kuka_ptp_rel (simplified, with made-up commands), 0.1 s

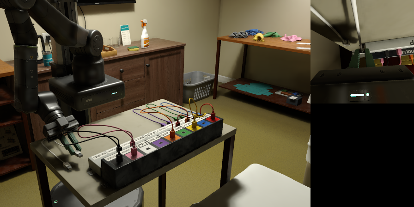R joints 61 66 102 106 52 -162, 424 -273 45, 83 7 -55, -5 100 6, 15. Torso joints 543. Base. Camera 1253 -632 566, -70 61 -38, 66 75 0

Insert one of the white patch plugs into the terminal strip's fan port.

PTP_REL {A1 -1.10, A2 -1.29, A3 -0.58, A4 -5.49, A5 1.82, A6 9.15}
GRIP(0.0)
